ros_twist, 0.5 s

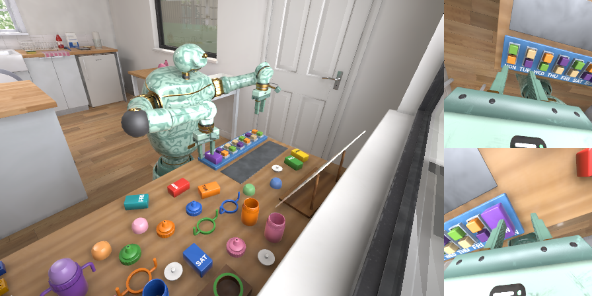R 410 -130 878, 0 0 -100, -23 -97 -1, 51. L 429 273 983, 1 0 -100, -3 -100 0, 39. Base. Camera 992 -730 1411, -54 66 -51, 76 65 4

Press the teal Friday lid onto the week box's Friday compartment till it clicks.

right_twist: {linear: {x: -0.011, y: -0.231, z: 0.002}, angular: {x: 0.01, y: -0.01, z: -1.34}}
right_gripper: {position: 0.057}
left_twist: {linear: {x: 0.000, y: 0.000, z: 0.000}, angular: {x: 0.00, y: 0.00, z: 0.00}}
left_gripper: {position: 0.039}
cmd_vel: {linear: {x: 0.000, y: 0.000}, angular: {z: 0.000}}
